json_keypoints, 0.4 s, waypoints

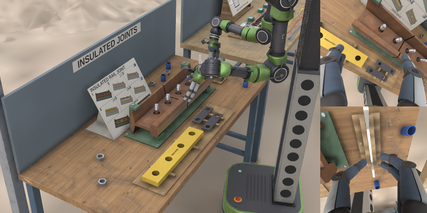R 393 -369 125, -4 -9 -99, -33 -94 10, 30, tips 0 -24 145, 12 23 147, -12 23 147. L 468 285 281, 50 -10 -86, 14 -97 20, 126, tips 0 75 145, 12 -74 147, -12 -74 147. Base. Camera 227 2212 1415, 16 -83 -54, -98 -19 0
{"right": {"points": [398.7, -358.2, 244.4, 401.8, -345.9, 122.5, 385.2, -392.6, 127.6], "thumb": [0.0, -24.0, 145.5], "index": [11.5, 22.8, 146.8], "middle": [-11.5, 22.8, 146.8]}, "left": {"points": [408.6, 296.8, 384.3, 478.4, 213.7, 295.1, 457.6, 355.4, 266.4], "thumb": [0.0, 75.2, 145.4], "index": [11.5, -74.1, 146.5], "middle": [-11.5, -74.1, 146.5]}, "base": [0.0, 0.0, 0.000]}

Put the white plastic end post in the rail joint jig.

{"right": {"points": [399.5, -356.7, 201.8, 402.5, -348.4, 80.6, 389.3, -384.3, 83.8], "thumb": [0.0, -18.2, 145.0], "index": [11.5, 16.7, 146.3], "middle": [-11.5, 17.0, 146.3]}, "left": {"points": [408.8, 296.7, 384.2, 478.6, 213.6, 294.9, 457.7, 355.4, 266.3]}}
